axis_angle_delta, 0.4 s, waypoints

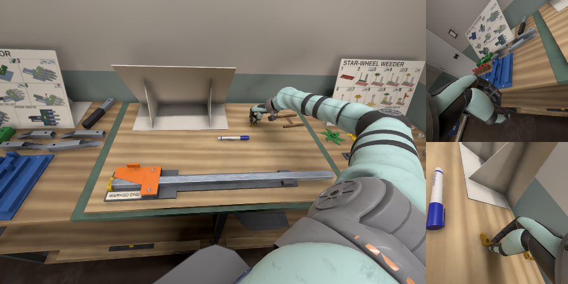R 487 -552 31, -1 0 -100, 98 18 -1, 0, tips 12 36 105, 14 47 106, 5 37 57. L 421 326 146, 0 0 -100, -98 -18 0, 32, tips 13 -17 105, 18 -61 106, 3 -62 106. Base. Head -33 44. Camera 114 -46 549, 53 -40 -75, -55 -84 6

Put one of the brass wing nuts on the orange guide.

right position: 0.0 1.1 2.9; rotation: 0.04 0.03 1.00 1.7; thumb: 0.1 1.2 -0.5; index: 0.2 -1.2 -0.5; middle: 0.0 0.0 -0.2
left position: 0.0 0.0 0.0; gripper: 3.2; thumb: 0.0 0.0 0.0; index: 0.0 0.1 0.0; middle: 0.0 0.1 0.0
head: 0.1 0.0
